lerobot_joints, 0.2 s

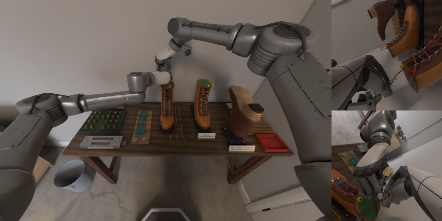R joints 103 35 -81 67 120 -58 -58, 780 11 343, 37 -3 -93, -16 98 -10, 0, tips 18 42 125, 20 53 123, 7 48 68, -11 46 61. L joints 70 47 -72 103 3 -27 0, 771 3 321, 97 -8 -24, 8 100 -2, 0, tips 18 -42 123, 20 -58 124, 7 -48 72, -11 -45 64. Torso joints 671. Base. Head 0 42. Camera 141 1 616, 74 0 -67, 0 -100 0
{"right_j1.pos": 103.4, "right_j2.pos": 35.4, "right_j3.pos": -81.3, "right_j4.pos": 66.6, "right_j5.pos": 120.3, "right_j6.pos": -58.1, "right_j7.pos": -58.5, "right_grip.pos": 0, "right_thumb_x.pos": 18.0, "right_thumb_y.pos": 42.0, "right_thumb_z.pos": 125.0, "right_index_x.pos": 20.1, "right_index_y.pos": 53.0, "right_index_z.pos": 122.8, "right_middle_x.pos": 7.1, "right_middle_y.pos": 48.4, "right_middle_z.pos": 67.8, "right_ring_x.pos": -10.7, "right_ring_y.pos": 46.4, "right_ring_z.pos": 60.5, "left_j1.pos": 69.8, "left_j2.pos": 46.8, "left_j3.pos": -71.8, "left_j4.pos": 103.0, "left_j5.pos": 3.2, "left_j6.pos": -27.0, "left_j7.pos": -0.2, "left_grip.pos": 0, "left_thumb_x.pos": 18.3, "left_thumb_y.pos": -42.5, "left_thumb_z.pos": 122.7, "left_index_x.pos": 19.7, "left_index_y.pos": -58.3, "left_index_z.pos": 124.3, "left_middle_x.pos": 7.1, "left_middle_y.pos": -47.8, "left_middle_z.pos": 72.0, "left_ring_x.pos": -10.7, "left_ring_y.pos": -45.2, "left_ring_z.pos": 63.7, "t1.pos": 670.8, "forward.pos": 0.0, "left.pos": 0.0, "turn_left.pos": 0.0, "pan.pos": 0.0, "tilt.pos": 42.0}

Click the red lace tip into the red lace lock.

{"right_j1.pos": 103.4, "right_j2.pos": 35.4, "right_j3.pos": -81.3, "right_j4.pos": 66.6, "right_j5.pos": 120.3, "right_j6.pos": -58.1, "right_j7.pos": -58.5, "right_grip.pos": 0, "right_thumb_x.pos": 17.5, "right_thumb_y.pos": 39.9, "right_thumb_z.pos": 122.5, "right_index_x.pos": 18.5, "right_index_y.pos": 61.6, "right_index_z.pos": 123.3, "right_middle_x.pos": 7.1, "right_middle_y.pos": 48.4, "right_middle_z.pos": 73.4, "right_ring_x.pos": -10.7, "right_ring_y.pos": 44.3, "right_ring_z.pos": 67.1, "left_j1.pos": 69.8, "left_j2.pos": 46.8, "left_j3.pos": -71.8, "left_j4.pos": 103.0, "left_j5.pos": 3.2, "left_j6.pos": -27.0, "left_j7.pos": -0.2, "left_grip.pos": 0, "left_thumb_x.pos": 19.2, "left_thumb_y.pos": -48.2, "left_thumb_z.pos": 120.8, "left_index_x.pos": 20.6, "left_index_y.pos": -52.3, "left_index_z.pos": 121.5, "left_middle_x.pos": 7.1, "left_middle_y.pos": -47.8, "left_middle_z.pos": 71.6, "left_ring_x.pos": -10.6, "left_ring_y.pos": -45.4, "left_ring_z.pos": 64.0, "t1.pos": 670.8, "forward.pos": -0.1, "left.pos": 0.0, "turn_left.pos": 0.0, "pan.pos": 0.0, "tilt.pos": 41.9}
